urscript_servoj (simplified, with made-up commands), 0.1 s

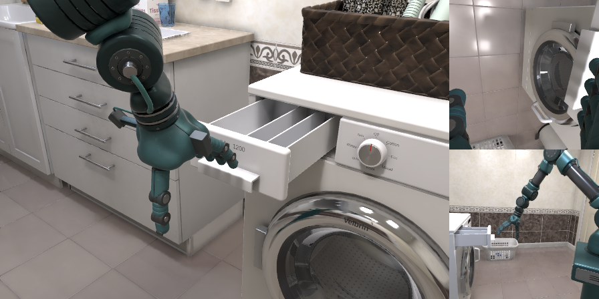R joints 14 41 112 -19 13 -50, 606 -35 781, 29 25 -92, 67 63 38, 126, tips 0 -76 145, 35 74 147, 12 74 147, -12 74 147, -35 74 147. Camera 530 -578 1110, 21 88 -43, 97 -23 1
servoj([0.2371, 0.7078, 1.9591, -0.3260, 0.2295, -0.8734])
rq_move(0)
set_thumb([0.000, -0.076, 0.145])
set_index([0.035, 0.074, 0.147])
set_middle([0.012, 0.074, 0.147])
set_ring([-0.012, 0.074, 0.147])
set_little([-0.035, 0.074, 0.147])

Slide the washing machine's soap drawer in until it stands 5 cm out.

servoj([0.2007, 0.7308, 1.9525, -0.3282, 0.1622, -0.7777])
